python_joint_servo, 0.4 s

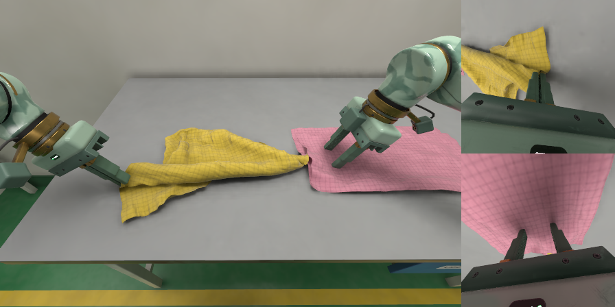R joints 105 58 -76 106 -114 104 105, 563 -245 160, 0 28 -96, -100 1 0, 46. L joints 125 72 -101 123 136 -78 68, 484 221 175, 0 -50 -87, 1 87 -50, 2. Torso joints 101. Base. Head 0 48. Camera 267 0 490, 67 0 -74, 0 -100 0
right.servo_j([1.824, 1.010, -1.323, 1.842, -1.993, 1.820, 1.838])
right.gripper.move(0.046)
left.servo_j([2.183, 1.254, -1.762, 2.150, 2.371, -1.361, 1.185])
left.gripper.move(0.002)
torso.move(0.101)
base.move(0.000, 0.000, 0.000)
head.move(0.000, 0.836)

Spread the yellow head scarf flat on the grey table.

right.servo_j([1.820, 1.010, -1.324, 1.842, -1.994, 1.817, 1.839])
left.servo_j([2.175, 1.251, -1.763, 2.139, 2.365, -1.356, 1.175])
left.gripper.move(0.005)
head.move(-0.001, 0.835)
